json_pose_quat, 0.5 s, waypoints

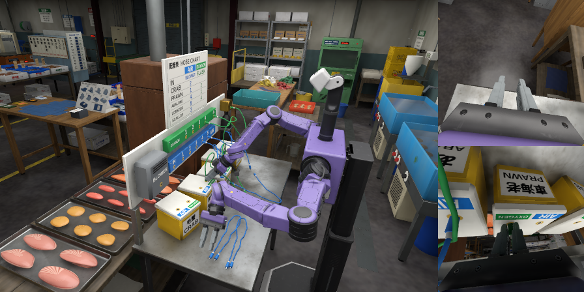R 586 142 167, 62 23 -75, -34 94 0, 12. L 405 568 156, 0 64 -77, 100 0 0, 28. Base. Camera 103 1255 929, 32 -84 -43, -93 -37 3
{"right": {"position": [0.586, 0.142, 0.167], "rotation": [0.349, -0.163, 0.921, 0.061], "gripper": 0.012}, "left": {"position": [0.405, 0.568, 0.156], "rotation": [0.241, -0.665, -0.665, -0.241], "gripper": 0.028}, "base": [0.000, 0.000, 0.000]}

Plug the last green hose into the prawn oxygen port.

{"right": {"position": [0.586, 0.142, 0.168], "rotation": [0.348, -0.163, 0.921, 0.063], "gripper": 0.033}, "left": {"position": [0.404, 0.568, 0.155]}}
